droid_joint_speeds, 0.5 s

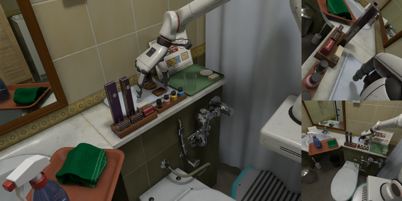R joints -16 21 97 28 52 -101, 626 272 49, 10 -4 -99, 27 96 -1, 80, tips 22 -2 177, 21 138 179, 9 62 106, -14 57 94, -30 56 84. Torso joints 390. Base. Camera -34 878 577, 63 -55 -55, -71 -69 -12

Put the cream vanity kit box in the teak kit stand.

[-0.24, 0.02, -0.21, -0.64, 0.05, 1.28, 0.64, 0.000, 0.036, -0.001, 0.000, -0.039, 0.000, 0.000, 0.000, 0.000, 0.000, 0.000, 0.000, 0.000, 0.000, 0.000, 0.000, 0.000, 0.000, 0.000]
